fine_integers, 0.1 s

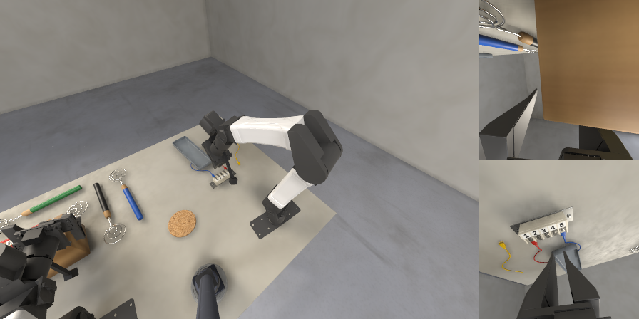R 333 -203 78, 47 15 -87, -9 99 12, 17. L 353 300 118, 97 -12 -20, 16 96 23, 75. Camera -94 -42 642, 55 -35 -76, -53 -84 0
33290,-20293,7832,-776,26380,1930,1710,35350,29994,11765,3136,17409,809,7500

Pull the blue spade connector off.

34052,-18650,6729,-1714,27154,593,1710,35349,29996,11765,3136,17409,809,7500
